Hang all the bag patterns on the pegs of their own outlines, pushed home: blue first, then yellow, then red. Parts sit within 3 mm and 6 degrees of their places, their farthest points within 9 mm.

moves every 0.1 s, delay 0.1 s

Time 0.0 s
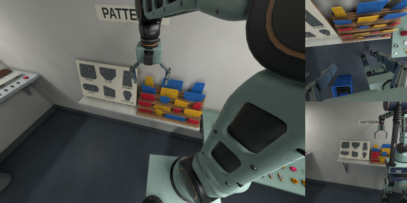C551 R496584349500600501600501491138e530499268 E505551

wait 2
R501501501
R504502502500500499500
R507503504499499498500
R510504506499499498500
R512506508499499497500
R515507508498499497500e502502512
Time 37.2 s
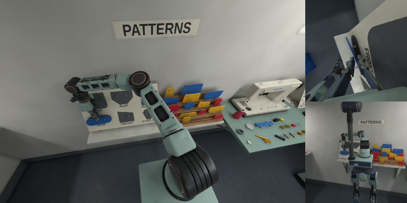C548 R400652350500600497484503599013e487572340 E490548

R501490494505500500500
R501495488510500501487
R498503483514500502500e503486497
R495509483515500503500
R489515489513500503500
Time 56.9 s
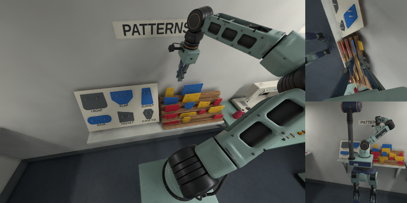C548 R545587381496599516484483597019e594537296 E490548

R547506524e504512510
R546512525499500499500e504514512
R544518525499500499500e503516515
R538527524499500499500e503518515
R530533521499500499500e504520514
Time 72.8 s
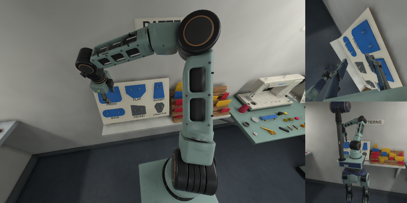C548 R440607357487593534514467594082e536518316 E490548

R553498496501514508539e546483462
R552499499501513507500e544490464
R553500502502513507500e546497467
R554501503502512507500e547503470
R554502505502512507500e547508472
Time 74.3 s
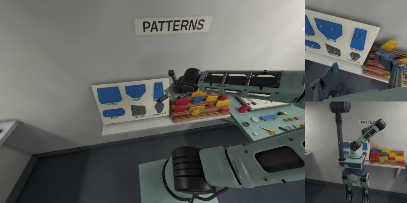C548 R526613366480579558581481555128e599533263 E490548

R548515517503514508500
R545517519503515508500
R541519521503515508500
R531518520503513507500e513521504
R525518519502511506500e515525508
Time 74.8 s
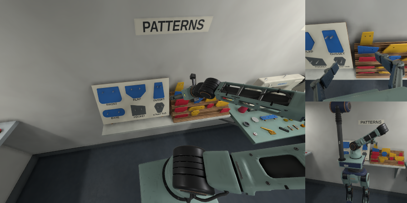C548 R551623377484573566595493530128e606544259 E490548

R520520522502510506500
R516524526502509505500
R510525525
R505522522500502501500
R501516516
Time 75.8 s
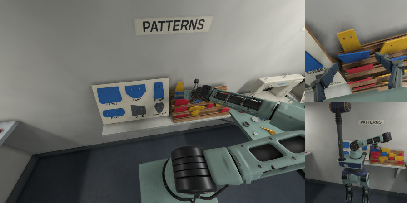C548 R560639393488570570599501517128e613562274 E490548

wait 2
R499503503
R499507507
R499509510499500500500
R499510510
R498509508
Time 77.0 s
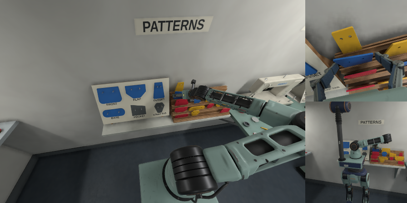C548 R559645399488571569599501517128e614567281 E490548

R500500500500500500475
hold
hold
hold
hold
hold
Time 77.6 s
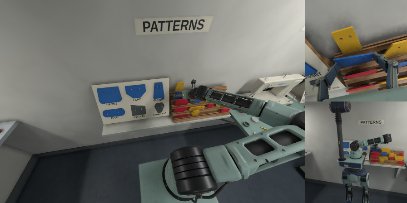C548 R559645399488571569599501517115e614567281 E490548

hold
hold
hold
hold
R500494500
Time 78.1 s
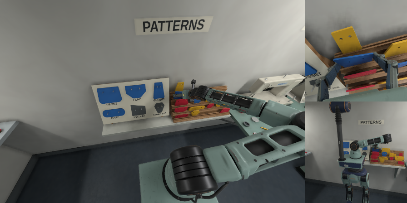C548 R559645399488571569599501517114e614567281 E490548

R500485500
R498474499
R496466497
R490461491498499499500e488465491
R482460485495500499500e484462493
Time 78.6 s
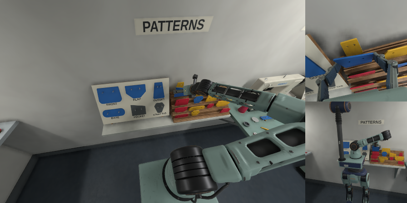C548 R557630397488572569599501517114e610554278 E490548

R472467478492500498500
R465478472490500498500
R461488469490500499500
R459496468491500499500e484480509
R458503468492500499500
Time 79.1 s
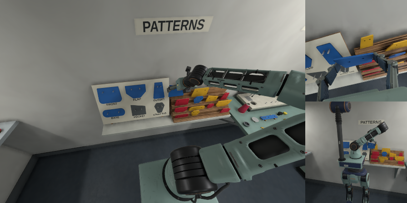C548 R538619382491582556599500516114e599536279 E490548

R458507469493500499500
R457511469493499499500
R458513471494499499500e480487522
R458515472494500500500e478489526
R458516472495500500500e474488529
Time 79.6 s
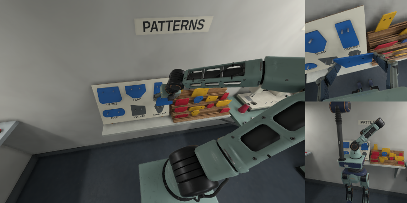C548 R515625366492588546599500516114e587527289 E490548

R458519474496500500500e470489532
R458521476496500500500e467492535
R458523478496499500500e463497538
R458525482496499500500e460502541
R458528488496500500500e459510546
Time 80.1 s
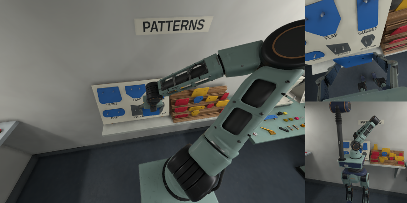C548 R492637353493592540599500516114e567523309 E490548

R459531495497500500500e459518549
R464532508e465525546
R470531519499499501500
R480525524
R488517523
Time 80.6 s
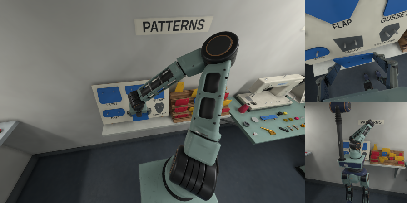C548 R475654358494593536599500516114e550536332 E490548

R494509518
R497505512
R499502507
R499501504500500500500
hold
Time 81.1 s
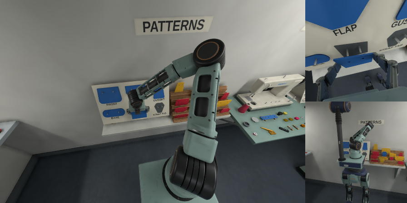C548 R473657365493593536599501516114e548540335 E490548

hold
hold
R499502504498500500500
R498503507497500500500
R498503507
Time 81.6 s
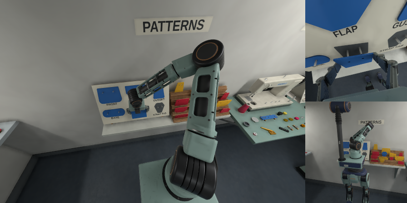C548 R472658366494594534599501516114e548541336 E490548

R498502506
R498503507
R499504508
R499503506
R499502505500500500500
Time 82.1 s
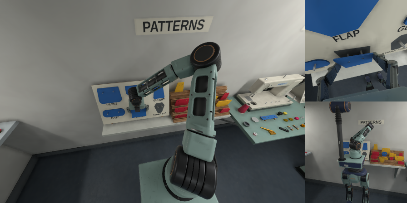C548 R471660370493594534599501516114e547543337 E490548

Re502505502
R500500502
hold
hold
R500500501500500500510
R500500501500500500508
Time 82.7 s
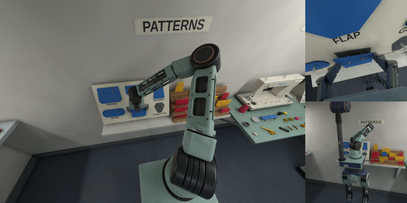C548 R471660371494594533599501516114e548544338 E490548

R500500500
hold
R500499498
R501494492
R503490486
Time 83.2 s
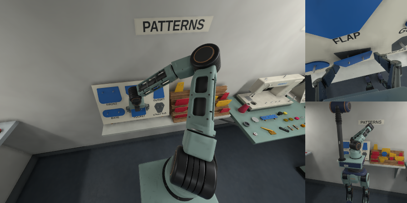C548 R471660370494594533599501516123e548543337 E490548

R502491488
R501496494
hold
hold
R500500500500500500473
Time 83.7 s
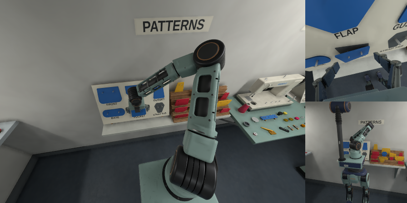C548 R472656366494594534599501516123e549541335 E490548

hold
hold
hold
hold
hold
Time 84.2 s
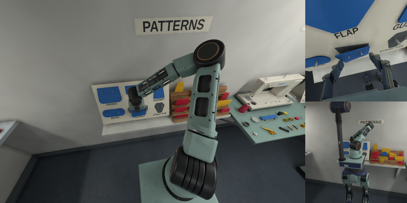C548 R472656366494594534599501516095e549541335 E490548

R500501501
R499503507
R498506513
R497508516
R497508516
R498505511
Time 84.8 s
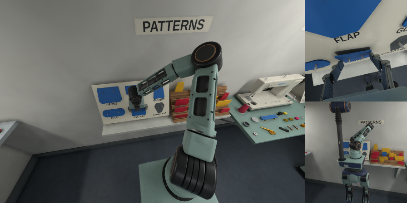C548 R471659372493594533599501517096e547544338 E490548

R499502507
hold
hold
R500500501501500500503
R502496494e505497497
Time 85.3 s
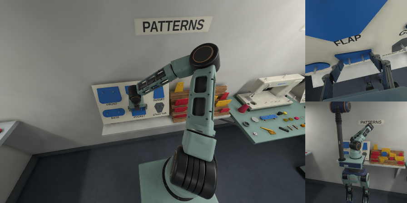C548 R471659372494594533599501516097e547544338 E490548

R506490482
R511484471
R520478470
R530474473500500500500e527470467
R540473481501500500500e535472460
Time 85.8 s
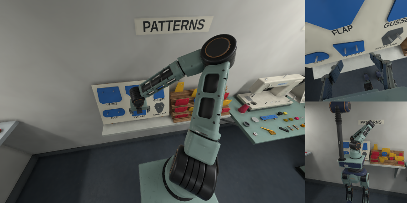C548 R480650359493594534599501516099e556533327 E490548

R545475489501500500500e539476454
R548478497501500500500e539481451
R549480502502500500500e538487451
R550482505502500500500e538493450
R551484506502500500500e536499451
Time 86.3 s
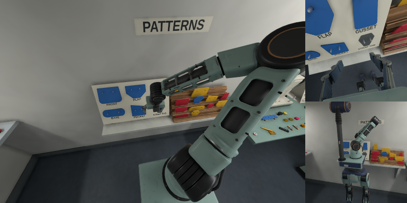C548 R505638357492592538599501517099e577524300 E490548

R551486507502500500500e534504451
R550488507503501500500e531508453
R551489506504501500500e529512453
R553490506504500500500e527515454
R552492507504500500500e524518456
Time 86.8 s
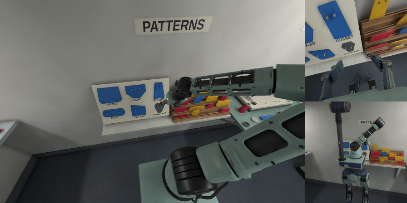C548 R534631361491590543599501517099e595529274 E490548

R552493507504500500500e520520459
R552494507504500500500e517521461
R552496507505501500500e515522465
R552499508506501500500e514525469
R552500509506500500500e513527472
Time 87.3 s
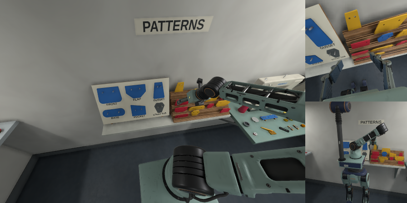C548 R563628365490585551599501517099e605543253 E490548

R551502511506500501500e513529476
R551505512507500501500e512531480
R548510515509500501500e511532486
R545515520509501501500e513537492
R537522526509501501500
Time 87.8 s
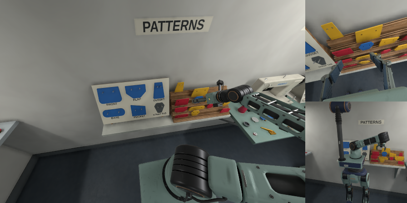C548 R590632373488577563598501517099e612561244 E490548

R528528530508501501500
R515527528505500500500
R505522523
R500516516501501499500e504509517
R499510510
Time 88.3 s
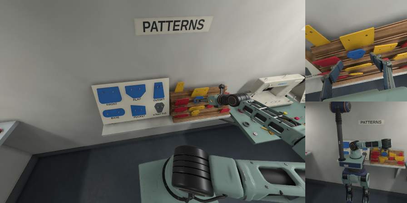C548 R598645386487572569598501517099e617574252 E490548

R499505506
R499503503
hold
hold
hold
R499503504
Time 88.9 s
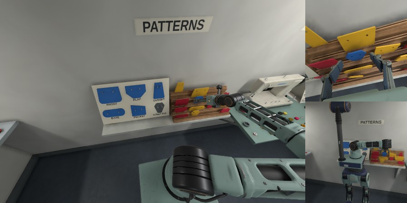C548 R597647387488572569599501517099e617575254 E490548

R499507507
R499509510
R499510510
R498510509
R498508507
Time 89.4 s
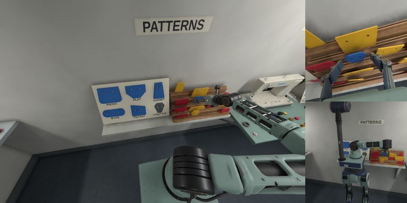C548 R597651392488572569599501517099e618577260 E490548

R500504505
R500502502
hold
R500500500
hold
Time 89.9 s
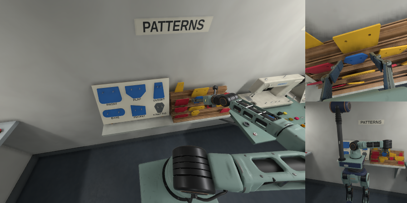C548 R596653393488572569599501517099e618578262 E490548

R500500500500500500473
hold
hold
hold
hold
hold
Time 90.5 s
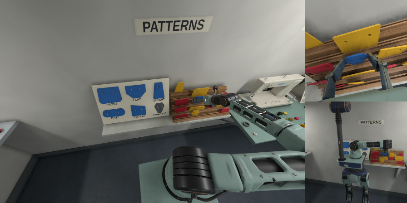C548 R596653393488572569599501517084e618578262 E490548

hold
hold
hold
hold
R500493500
R500485500e499494497
